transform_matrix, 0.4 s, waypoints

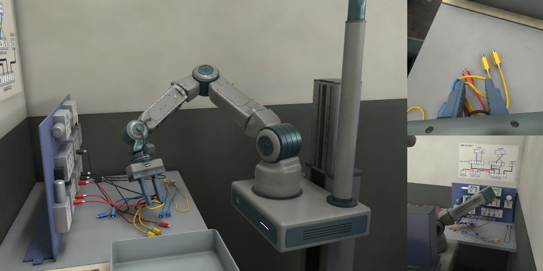R 454 -64 88, -15 48 -86, 95 31 0, 28. Base. Camera 648 1034 555, -30 -92 -23, -95 31 -1
matrix: -0.267 0.951 -0.154 0.454 0.822 0.308 0.480 -0.064 0.504 0.002 -0.864 0.088; gripper: 0.028
base: 0.000 0.000 0.000

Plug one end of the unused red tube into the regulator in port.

matrix: -0.255 0.955 -0.148 0.437 0.824 0.295 0.483 -0.057 0.505 0.001 -0.863 0.052
base: 0.000 0.000 -0.001
